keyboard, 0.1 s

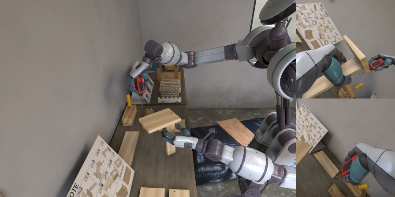R -97 515 1027, 2 100 0, -97 2 -25, 35, tips 6 29 151, 30 80 153, 7 88 155. L 60 670 839, -46 -9 88, 88 5 46, 48, tips 22 -24 153, 30 -92 154, 5 -92 155. Base. Camera 1704, -5 49 87, 100 9 0

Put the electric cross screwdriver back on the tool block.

R> a13 f11 w16 e4 x15 L> x15
